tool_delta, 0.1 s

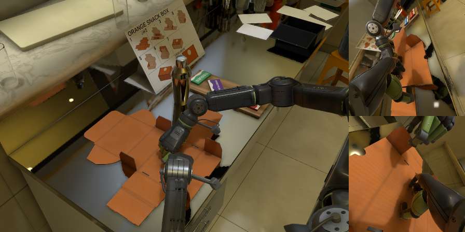R -21 911 781, -21 97 14, -60 -2 -80, 30, tips 15 16 107, 16 78 108, 6 44 74, -10 40 66, -22 39 60. L 12 846 633, -16 98 12, -26 7 -96, 29, tips 16 -16 107, 16 -77 108, 6 -44 74, -10 -40 66, -22 -39 59. Base. Camera 911, -1 67 74, 100 1 0

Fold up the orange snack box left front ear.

R507498520500501499502t499498502i500500501m500501501r500500500l500500500 L504487500500500500501t500501500i500500500m500500500r500500500l500500500 B500500500
